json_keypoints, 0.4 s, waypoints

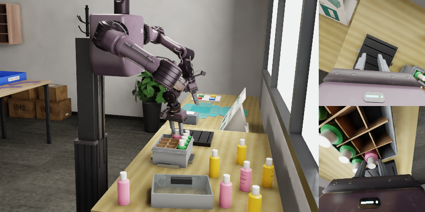R 315 81 114, 10 30 -95, -95 32 1, 35. L 368 364 208, 32 10 -94, 33 -95 1, 35. Base. Camera 621 -1544 624, -23 95 -23, 97 24 2
{"right": {"points": [303.9, 44.8, 227.6, 341.4, 72.2, 113.6, 289.5, 89.8, 113.9]}, "left": {"points": [329.2, 351.9, 320.4, 377.1, 338.4, 207.8, 359.3, 390.1, 207.3]}, "base": [0.0, 0.0, 0.000]}

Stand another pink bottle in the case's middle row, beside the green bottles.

{"right": {"points": [303.5, 44.0, 228.6, 341.0, 71.4, 114.6, 289.1, 89.0, 114.9]}, "left": {"points": [328.7, 351.0, 320.3, 377.2, 338.4, 207.9, 358.8, 389.9, 207.5]}, "base": [-0.2, -0.5, 0.000]}
